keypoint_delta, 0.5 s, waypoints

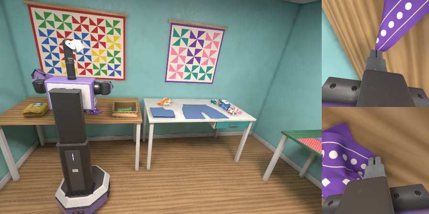R -796 867 1668, 1 100 2, -67 2 -74, 2. L -966 746 1823, 5 84 54, -33 53 -78, 1. Base. Camera 881, 4 39 92, 100 -9 0

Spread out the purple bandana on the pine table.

R507439490507497521511501507 L483463503515504490513510484
